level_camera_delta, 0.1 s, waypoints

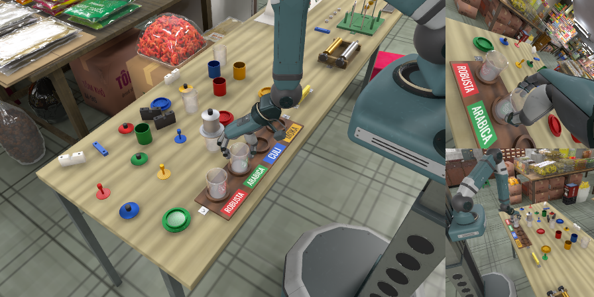R 13 703 669, -1 100 0, -99 -1 13, 49, tips 15 12 125, 25 75 126, 6 77 125. Base. Camera 775, -3 71 70, 100 5 0

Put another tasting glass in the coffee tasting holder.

R500503500500501500485t501514499i498492499m500494499 B500500500
